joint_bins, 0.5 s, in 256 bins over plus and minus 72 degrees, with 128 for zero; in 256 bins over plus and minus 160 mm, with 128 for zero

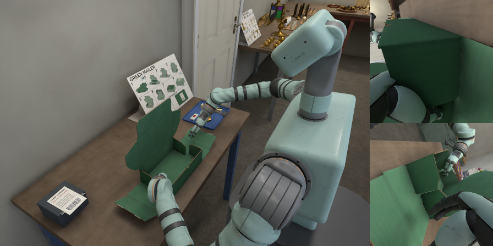R joints 40 63 -46 94 120 -53 -71, 497 -228 62, 37 12 -92, -7 99 10, 64, tips 13 1 105, 17 77 106, 4 78 106. L joints 15 26 -23 107 55 -56 -60, 491 117 30, 73 3 -69, -3 100 0, 0, tips 11 -32 104, 18 -40 105, 4 -42 105. Torso joints 254. Base. Camera 21 599 804, 44 -68 -58, -84 -55 0

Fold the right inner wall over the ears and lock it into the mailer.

119 135 139 106 158 108 99 205 128 128 128 128 128 128 128 128 128 128 128 128 128 128 128 128 0 128 128 128 128 128 128 128 128 128 128 128 128 128
